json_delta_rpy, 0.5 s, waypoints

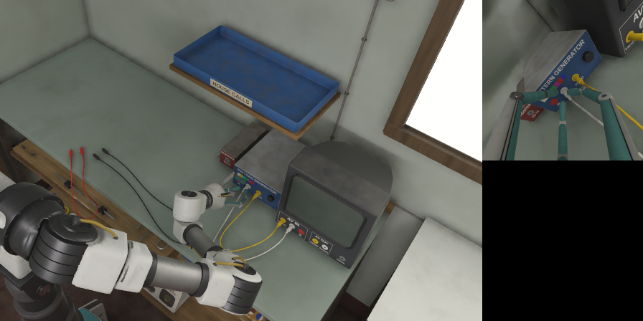R 673 -209 58, 87 -11 -48, -49 -17 -85, 21, tips 0 -17 200, 15 9 200, -15 9 199. Base. Camera -183 -690 1283, 58 34 -74, 57 -81 8

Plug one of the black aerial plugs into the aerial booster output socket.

{"arm": {"position": {"x": -39.9, "y": 62.5, "z": 41.2}, "rotation": {"roll": 1.7, "pitch": 1.3, "yaw": 11.8}, "grip": 0.13, "thumb": {"thumb_x": 0.0, "thumb_y": 0.0, "thumb_z": -0.1}, "index": {"index_x": -0.1, "index_y": 0.0, "index_z": -0.3}, "middle": {"middle_x": -0.5, "middle_y": 0.2, "middle_z": 0.4}}, "base": {"forward": 0.0, "left": 0.1, "turn_left": 0.0}}
